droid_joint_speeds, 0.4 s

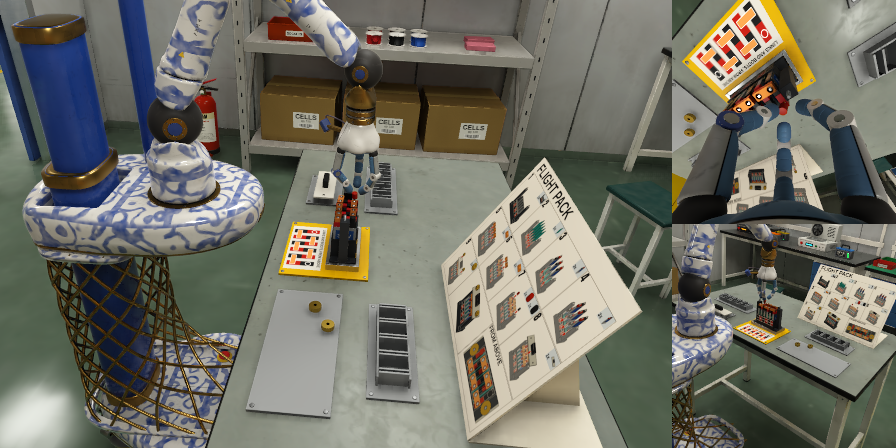R joints -17 15 -23 117 8 49 -35, 447 -15 141, 0 1 -100, 91 42 0, 21, tips 0 -15 147, 20 12 150, -15 9 146. Torso joints 527. Base. Camera 440 -1007 658, -3 85 -53, 100 6 4

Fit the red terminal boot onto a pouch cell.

[0.00, 0.00, 0.00, 0.00, 0.00, 0.00, 0.00, 1.00, 0.000, 0.017, 0.000, -0.024, -0.015, -0.004, 0.013, -0.007, 0.000, 0.001, 0.000, 0.000, 0.000]
